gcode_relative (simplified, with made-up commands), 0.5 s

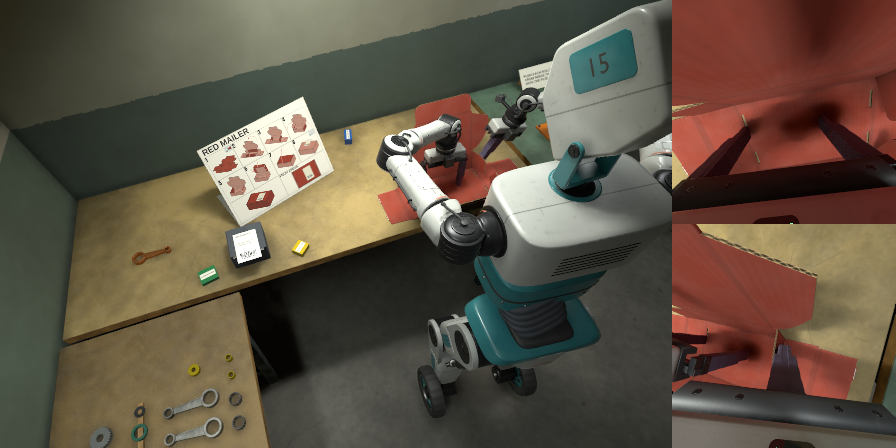R 551 -111 868, 11 30 -95, 14 -95 -29, 0. L 495 64 816, -11 0 -99, 4 -100 0, 127. Base. Camera -380 553 1895, 60 -6 -80, -20 -98 -7

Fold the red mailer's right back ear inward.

T1 G91 G1 X4.9 Y60.6 Z-24.1 A12.8 B0.7 C1.9 S0.0
T2 G91 G1 X0.0 Y0.0 Z0.0 A0.0 B0.0 C0.0 S128.0
